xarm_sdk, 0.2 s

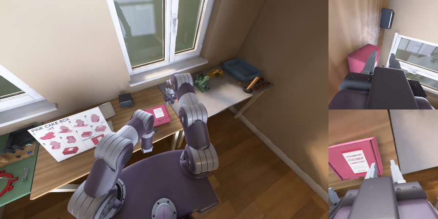R 562 -269 930, 1 0 -100, 0 -100 0, 40. L 465 7 918, 96 0 -28, 28 0 96, 40. Base. Camera 13 -26 1678, 55 -19 -81, -33 -94 0
right.set_servo_cartesian([561.8, -268.7, 930.3, 179.7, -0.4, -0.2])
right.set_gripper_position(365)
left.set_servo_cartesian([464.8, 6.7, 918.1, 106.4, -0.2, 90.0])
left.set_gripper_position(359)
base.move(0.0, 0.0, 0.0)

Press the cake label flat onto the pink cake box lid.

finish()
